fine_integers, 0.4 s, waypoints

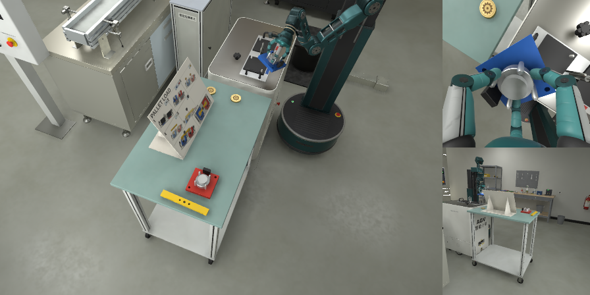R 408 -391 1029, 21 -25 -94, -98 -6 -20, 59, tips 0 -38 152, 31 18 152, -34 20 152. Base. Camera 1783 -259 2128, -53 -15 -83, -34 94 5
40754,-39080,102851,21992,-21368,5145,5930,0,-3836,15172,3099,1789,15162,-3439,1985,15188,0,0,0

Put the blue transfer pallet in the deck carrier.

36400,-46322,101720,25387,-18053,3753,4464,0,-1493,14341,599,689,14163,-345,-211,13685,1,0,0
